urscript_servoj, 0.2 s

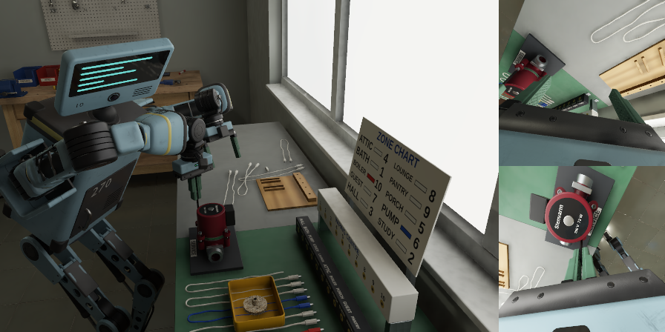R joints 150 17 -106 103 -64 78 107, 446 -30 173, 0 0 -100, -46 -89 0, 4. L joints 127 54 -73 130 91 -91 51, 446 192 199, 32 -15 -94, 42 91 0, 110. Torso joints 347. Base. Camera 997 -986 737, -33 85 -40, 94 35 -4
servoj([2.6203, 0.3039, -1.8420, 1.8052, -1.1228, 1.3674, 1.8653]) # right
rq_move(245) # right
servoj([2.2193, 0.9475, -1.2753, 2.2603, 1.5839, -1.5966, 0.8826]) # left
rq_move(0) # left
set_torso([0.347])
set_base([0.000, 0.000, 0.0000])

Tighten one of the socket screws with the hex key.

servoj([2.5725, 0.3224, -1.7878, 1.8105, -1.1668, 1.4157, 1.3786]) # right
rq_move(254) # right
